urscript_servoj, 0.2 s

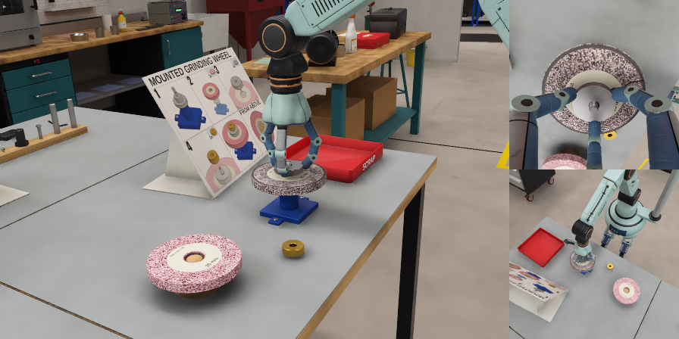R joints 6 18 93 1 59 -167, 488 -53 104, 0 0 -100, -94 34 0, 50, tips 0 -34 145, 29 18 146, -27 16 145. Torso joints 207. Base. Camera 94 827 476, 44 -82 -37, -89 -45 -5
servoj([0.1078, 0.3190, 1.6166, 0.0196, 1.0303, -2.9103])
rq_move(166)
set_thumb([0.000, -0.034, 0.145])
set_index([0.029, 0.018, 0.146])
set_middle([-0.027, 0.016, 0.145])
set_torso([0.207])
set_base([0.000, 0.000, 0.0000])

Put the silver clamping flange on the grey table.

servoj([0.1077, 0.2984, 1.5880, 0.0194, 1.0793, -2.9091])
rq_move(192)
set_thumb([0.000, 0.002, 0.127])
set_index([-0.013, -0.009, 0.115])
set_middle([0.014, -0.008, 0.116])
